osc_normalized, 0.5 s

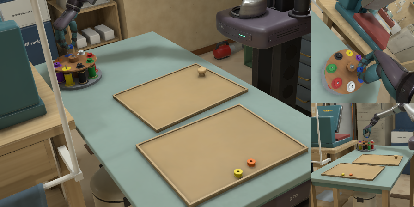R 673 -345 922, 0 0 -100, 97 25 0, 14, tips 14 31 124, 24 60 125, 6 60 125, -10 43 56, -22 42 51. Base. Camera 1058 1156 1501, -38 -77 -51, -87 49 -10

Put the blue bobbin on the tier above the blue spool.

[0.009, -0.158, -0.123, 0.000, 0.004, -0.011, 1.00, 0.008, 0.000, 0.000, 0.000, 0.000, 0.000, 0.001, -0.005, -0.006, 0.000, 0.000, 0.000, 0.000, 0.000, 0.000, 0.000, 0.000, 0.000]
